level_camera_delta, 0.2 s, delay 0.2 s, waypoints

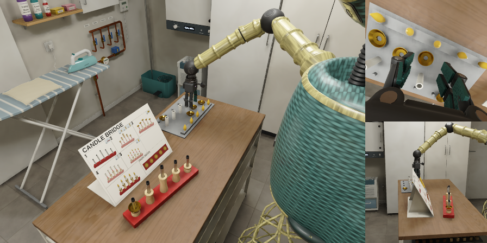R 44 837 1327, 1 100 1, -40 1 -92, 63. Base. Camera 947, -1 60 80, 100 1 0

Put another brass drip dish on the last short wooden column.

R500540500 B500500500
